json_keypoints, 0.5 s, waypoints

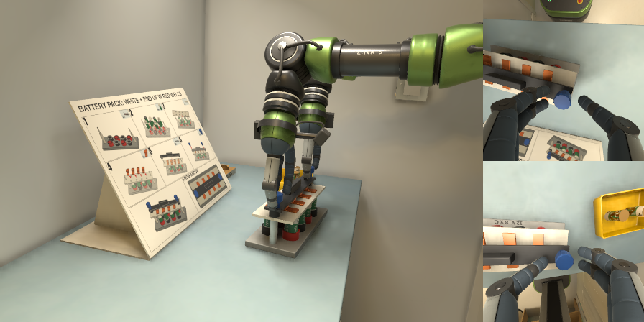R 648 -42 112, 1 -17 -98, 5 -98 17, 45, tips 0 -32 145, 12 30 146, -12 29 147. L 669 173 115, 0 -17 -99, 0 99 -17, 43, tips 0 31 145, 12 -29 147, -12 -30 147. Base. Camera 518 837 348, 31 -92 -25, -94 -33 4
{"right": {"points": [646.8, -21.5, 229.7, 646.0, -10.7, 105.9, 649.1, -74.2, 117.2], "thumb": [0.0, -32.1, 145.1], "index": [11.5, 29.6, 146.4], "middle": [-11.5, 29.4, 147.2]}, "left": {"points": [668.9, 193.2, 233.1, 669.0, 203.9, 109.5, 669.3, 141.9, 120.2], "thumb": [0.0, 30.9, 145.4], "index": [11.5, -28.6, 146.7], "middle": [-11.5, -29.7, 146.8]}, "base": [0.0, 0.0, 0.000]}

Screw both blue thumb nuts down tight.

{"right": {"points": [642.9, -22.9, 254.8, 641.8, -9.3, 130.5, 646.0, -78.4, 142.7], "thumb": [0.0, -33.9, 145.0], "index": [11.5, 33.3, 146.3], "middle": [-11.5, 33.6, 147.0]}, "left": {"points": [666.3, 195.1, 257.5, 665.6, 209.3, 133.2, 667.4, 140.2, 145.1], "thumb": [0.0, 33.6, 145.6], "index": [11.5, -32.5, 146.5], "middle": [-11.5, -33.5, 146.7]}, "base": [-0.1, -0.1, 0.000]}
